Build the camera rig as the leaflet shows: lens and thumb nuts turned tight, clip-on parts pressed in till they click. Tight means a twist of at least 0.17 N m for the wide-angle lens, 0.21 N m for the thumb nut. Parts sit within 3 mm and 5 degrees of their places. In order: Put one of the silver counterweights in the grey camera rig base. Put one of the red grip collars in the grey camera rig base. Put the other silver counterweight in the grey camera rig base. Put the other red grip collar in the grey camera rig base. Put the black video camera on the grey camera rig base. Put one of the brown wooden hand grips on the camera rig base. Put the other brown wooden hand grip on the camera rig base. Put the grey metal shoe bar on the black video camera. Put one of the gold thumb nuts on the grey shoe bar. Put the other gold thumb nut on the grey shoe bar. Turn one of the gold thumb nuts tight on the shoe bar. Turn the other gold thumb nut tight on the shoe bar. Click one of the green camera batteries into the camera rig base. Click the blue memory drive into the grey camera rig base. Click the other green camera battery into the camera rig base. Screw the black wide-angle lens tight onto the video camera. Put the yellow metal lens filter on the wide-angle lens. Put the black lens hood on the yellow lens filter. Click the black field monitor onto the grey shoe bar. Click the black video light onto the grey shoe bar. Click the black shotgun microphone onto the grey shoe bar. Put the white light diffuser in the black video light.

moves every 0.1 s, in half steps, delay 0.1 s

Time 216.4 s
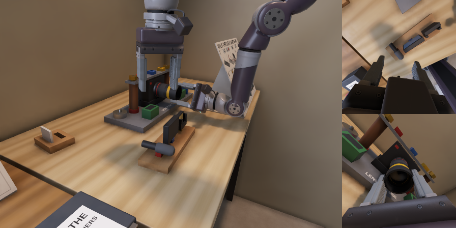C523 R507564445411500546523413544057e572497415 L496540372499600499594501535066e538431350

L513514509500522500464
L523530518500544500500
R504500500 L532542527500566500500
R510500496 L536552534500576500500
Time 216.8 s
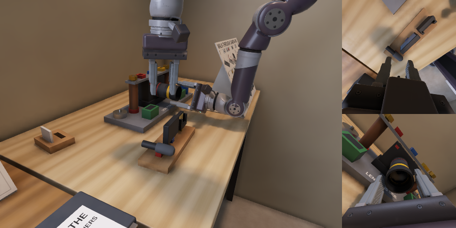C523 R508564445411500546523413544069e572498415 L499544375499600499599501511030e539433352

R518500491499500498500 L536554531500574500500
R533500481498500497500 L528544522500554500500
R543496475495498492500 L515528512500532500500
R533486470476490473500 L508514505502514499500
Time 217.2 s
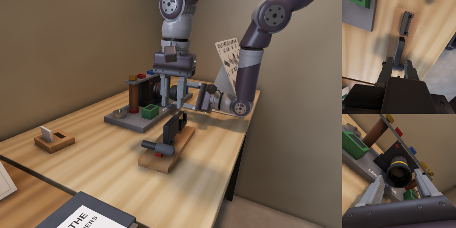C523 R513564442411503546521413546069e571495414 L505554381500600499594500466030e540440357

R519476469457484454500
R512478471448482440500
R514490470449484435500
R517500470457490425500
